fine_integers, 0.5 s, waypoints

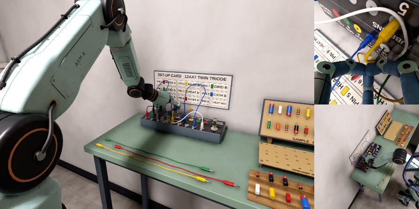R 637 126 104, 76 -34 -55, 20 93 -30, 0, tips 0 -8 133, 7 3 130, -5 6 134. Base. Camera -66 -344 428, 71 61 -34, 64 -76 -3
63704,12610,10354,514,21878,-4553,0,0,-826,13271,730,250,13018,-491,629,13406,0,0,0

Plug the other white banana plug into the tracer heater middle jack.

64613,12713,9653,500,21876,-4544,0,0,-47,12755,108,42,12624,506,-283,12465,8,-1,0
